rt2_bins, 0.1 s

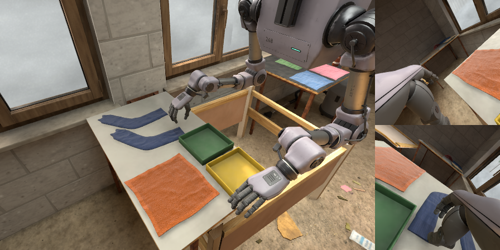R 371 -269 93, 5 0 -100, 100 0 5, 41, tips 15 19 125, 23 75 125, 5 75 126, -13 75 122, -34 76 109. L 423 279 160, 26 -6 -96, -96 11 -26, 96, tips 15 12 123, 26 -105 124, 5 -106 125, -16 -106 122, -40 -102 103. Base. Camera 767 511 759, -38 -68 -63, -87 49 0

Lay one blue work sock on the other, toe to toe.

0 128 128 114 128 128 128 144 128 128 128 128 128 128 128 128 128 128 128 128 128 128 128 128 128 128 128 128 128 0 128 128 128 128 128 128 128 128 128 128 128 128 128 128 128 128 128 128
